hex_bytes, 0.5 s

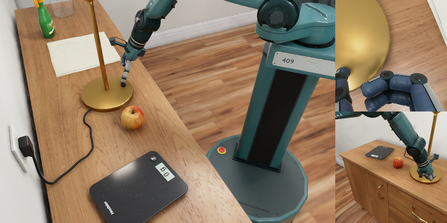R -170 644 895, -46 89 6, -9 -12 99, 32, tips 0 -64 122, 10 -18 82, -10 -18 82. Camera 1492, 0 70 72, 100 0 0

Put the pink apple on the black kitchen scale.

848810762800800800B53800800800800800800800800800
